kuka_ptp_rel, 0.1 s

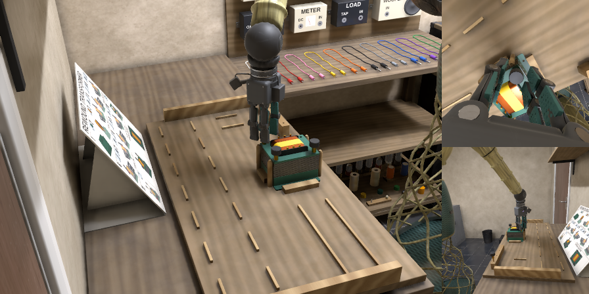R joints 134 18 24 105 135 44 103, 738 -157 135, 0 0 -100, -89 -46 0, 36. Torso joints 622. Camera 1353 738 728, -41 -76 -51, -86 50 -5

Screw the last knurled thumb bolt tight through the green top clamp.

PTP_REL {A1 0.55, A2 1.11, A3 0.97, A4 0.27, A5 -0.88, A6 1.39, A7 -3.61}
